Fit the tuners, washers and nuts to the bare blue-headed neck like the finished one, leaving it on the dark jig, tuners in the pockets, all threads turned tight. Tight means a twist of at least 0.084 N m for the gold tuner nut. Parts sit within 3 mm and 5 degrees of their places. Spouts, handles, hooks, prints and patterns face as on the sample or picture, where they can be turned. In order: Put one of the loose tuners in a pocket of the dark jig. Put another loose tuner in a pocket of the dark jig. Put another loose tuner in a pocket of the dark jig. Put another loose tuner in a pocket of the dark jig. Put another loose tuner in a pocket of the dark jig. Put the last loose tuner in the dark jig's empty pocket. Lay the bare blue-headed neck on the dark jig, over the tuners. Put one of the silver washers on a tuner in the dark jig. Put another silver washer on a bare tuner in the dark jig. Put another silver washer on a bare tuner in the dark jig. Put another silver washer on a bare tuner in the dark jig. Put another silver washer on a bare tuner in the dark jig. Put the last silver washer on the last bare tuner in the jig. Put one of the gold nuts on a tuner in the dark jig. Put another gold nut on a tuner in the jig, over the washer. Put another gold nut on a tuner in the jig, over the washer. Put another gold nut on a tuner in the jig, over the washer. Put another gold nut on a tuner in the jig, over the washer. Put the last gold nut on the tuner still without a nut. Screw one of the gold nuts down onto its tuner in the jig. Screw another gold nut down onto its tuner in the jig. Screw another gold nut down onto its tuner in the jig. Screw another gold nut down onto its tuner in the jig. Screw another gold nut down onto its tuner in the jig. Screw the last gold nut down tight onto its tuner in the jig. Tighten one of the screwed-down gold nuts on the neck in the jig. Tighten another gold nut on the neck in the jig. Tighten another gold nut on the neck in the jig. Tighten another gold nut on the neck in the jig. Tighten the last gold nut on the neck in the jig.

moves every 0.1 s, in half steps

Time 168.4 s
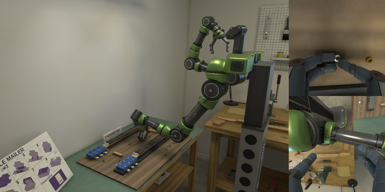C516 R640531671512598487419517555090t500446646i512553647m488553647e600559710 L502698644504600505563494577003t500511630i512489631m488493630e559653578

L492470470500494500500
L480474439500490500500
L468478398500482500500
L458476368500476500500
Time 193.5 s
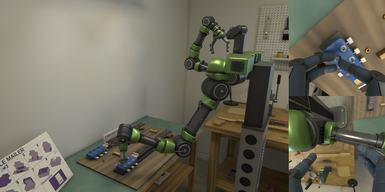C516 R640531671512598487419517555090t500446646i512553647m488553647e600559710 L472682543499600506475494597002t500510630i512488632m488494629e557656540

L527508487500492500500
hold
hold
hold
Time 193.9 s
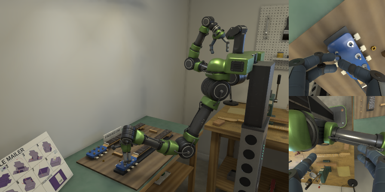C516 R640531671512598487419517555090t500446646i512553647m488553647e600559710 L475683542499600506472494596002t500510630i512488632m488494629e560658540

hold
L503500500
L502504501
L502508501
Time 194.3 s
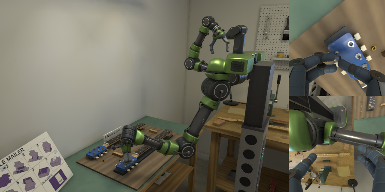C516 R640531671512598487419517555090t500446646i512553647m488553647e600559710 L475684542499600506472494596002t500510630i512488632m488494629e560658540

L502510501
L503512500i500506496
L503512500
L503512500
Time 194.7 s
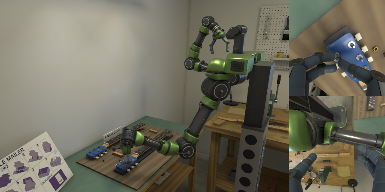C516 R640531671512598487419517555090t500446646i512553647m488553647e600559710 L475686542499600506472494596002t500511630i512488631m488494629e561658540

L503510500
L502510501
L502510501
L502512501
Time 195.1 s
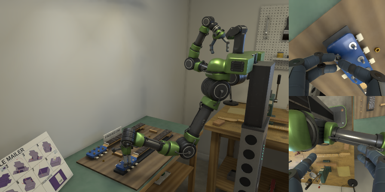C516 R640531671512598487419517555090t500446646i512553647m488553647e600559710 L475688542499600506472494596002t500511630i512488631m488494629e561659540

L503512500
L503512500500502500500
L501512498
L501510498
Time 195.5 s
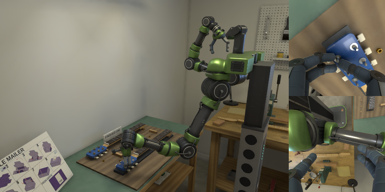C516 R640531671512598487419517555090t500446646i512553647m488553647e600559710 L475690542499600506472494596002t500511630i512488631m488494629e562659540

hold
hold
L503498500
hold
